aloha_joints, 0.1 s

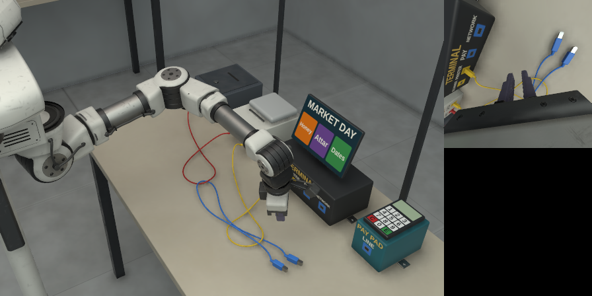R joints -10 99 93 96 96 92 135, 713 -304 85, 24 11 -96, -63 -74 -24, 17. Torso joints 606. Base. Camera 104 -1010 1006, 41 67 -61, 85 -53 0
[-0.175, 1.720, 1.621, 1.676, 1.677, 1.598, 2.362, 0.15, 0.606, 0.000, 0.000, 0.000]

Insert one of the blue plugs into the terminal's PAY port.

[-0.071, 1.742, 1.658, 1.715, 1.724, 1.594, 2.450, 0.15, 0.606, 0.000, 0.000, 0.000]
